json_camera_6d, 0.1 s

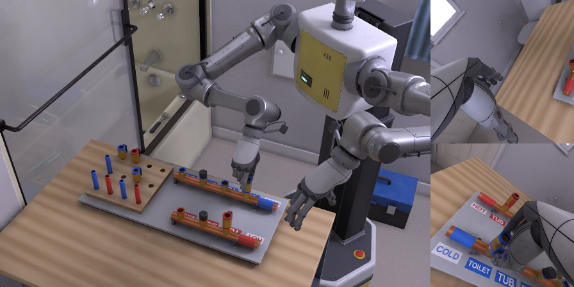R 99 123 1607, 1 79 62, -45 56 -70, 21, tips 14 25 134, 16 75 135, 7 49 68, -11 47 60. L 230 158 1251, 0 76 65, 86 -34 39, 104, tips 9 10 133, 25 -112 135, 6 -113 135, -11 -113 131. Base. Camera 1230, 0 -76 -64
{"right": {"position": [0.099, 0.123, 1.607], "rotation": [0.894, 0.268, -0.360, -0.449, 0.555, -0.700], "gripper": 0.021, "thumb": [0.014, 0.025, 0.134], "index": [0.016, 0.075, 0.135], "middle": [0.007, 0.049, 0.068], "ring": [-0.011, 0.047, 0.060]}, "left": {"position": [0.230, 0.158, 1.251], "rotation": [-0.518, -0.552, 0.654, 0.856, -0.337, 0.393], "gripper": 0.104, "thumb": [0.009, 0.010, 0.133], "index": [0.025, -0.112, 0.135], "middle": [0.006, -0.113, 0.135], "ring": [-0.011, -0.113, 0.131]}, "base": [0.000, 0.000, 0.000]}

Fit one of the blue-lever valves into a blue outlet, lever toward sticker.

{"right": {"position": [0.099, 0.122, 1.606], "rotation": [0.894, 0.267, -0.360, -0.448, 0.556, -0.700], "gripper": 0.021, "thumb": [0.014, 0.024, 0.133], "index": [0.016, 0.077, 0.134], "middle": [0.007, 0.049, 0.068], "ring": [-0.011, 0.047, 0.060]}, "left": {"position": [0.230, 0.158, 1.251], "rotation": [-0.517, -0.552, 0.654, 0.856, -0.337, 0.393], "gripper": 0.104, "thumb": [0.009, 0.010, 0.133], "index": [0.025, -0.112, 0.135], "middle": [0.006, -0.113, 0.135], "ring": [-0.011, -0.113, 0.131]}, "base": [0.000, 0.000, 0.000]}
